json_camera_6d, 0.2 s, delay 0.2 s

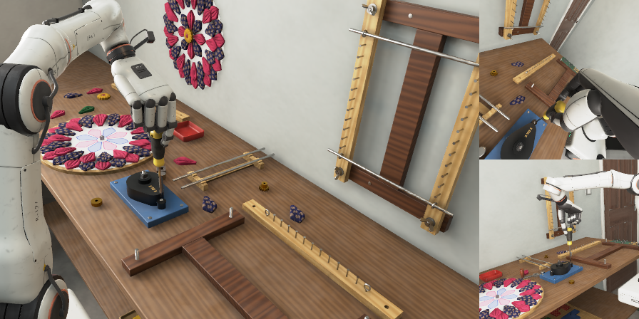R -197 -57 1043, -1 87 50, 74 34 -58, 12, tips 24 43 176, 22 89 178, 9 64 89, -14 62 79, -31 59 72. Base. Camera 1524, 5 -86 -50
{"arm": {"position": [-0.197, -0.057, 1.043], "rotation": [0.670, -0.367, 0.645, 0.742, 0.340, -0.578], "gripper": 0.012, "thumb": [0.024, 0.043, 0.176], "index": [0.022, 0.089, 0.178], "middle": [0.009, 0.064, 0.089], "ring": [-0.014, 0.062, 0.079], "little": [-0.031, 0.059, 0.072]}, "base": [0.000, 0.000, 0.000]}

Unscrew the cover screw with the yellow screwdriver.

{"arm": {"position": [-0.198, -0.051, 1.046], "rotation": [0.668, -0.365, 0.648, 0.744, 0.337, -0.577], "gripper": 0.000, "thumb": [0.026, 0.078, 0.163], "index": [0.029, 0.053, 0.163], "middle": [0.009, 0.064, 0.089], "ring": [-0.014, 0.061, 0.080], "little": [-0.030, 0.059, 0.073]}, "base": [0.000, 0.000, 0.000]}
